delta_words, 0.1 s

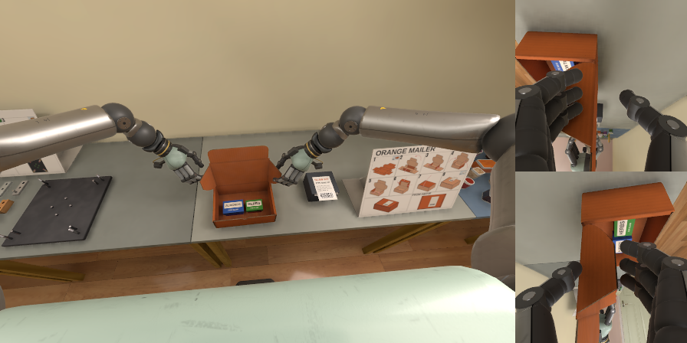R 85 584 406, -59 80 -4, 6 0 -100, 44, tips 0 -32 145, 23 30 147, 0 30 147, -23 31 146. L -224 587 419, 51 86 3, -7 0 100, 43, tips 0 31 145, 23 -30 147, 0 -30 147, -23 -30 146. Base. Head -5 54. Camera 761, 0 81 58, 100 0 0

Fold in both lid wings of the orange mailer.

R left 22 down 1 near 4 tipleft 8 close 1t500500500i500500500m500500500r500499500 L right 13 down 5 tipaway 0 open 1t500500500i500500500m500500500r500500500 B500500500
